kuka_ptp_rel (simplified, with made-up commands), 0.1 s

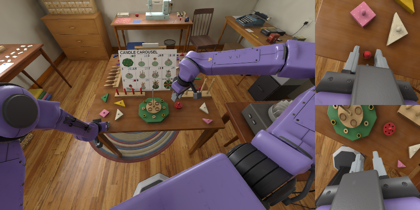R joints 162 55 20 125 92 72 -173, 442 -271 985, 18 5 -98, 29 -96 0, 27. L joints 126 -13 4 110 -20 24 8, 554 145 791, 57 -15 -81, -26 -97 0, 39. Torso joints 715. Base. Camera 120 -29 1423, 56 -24 -79, -39 -92 0

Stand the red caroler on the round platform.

L: PTP_REL {A1 -0.17, A2 -0.11, A3 0.04, A4 -0.12, A5 0.23, A6 0.04, A7 -0.14}
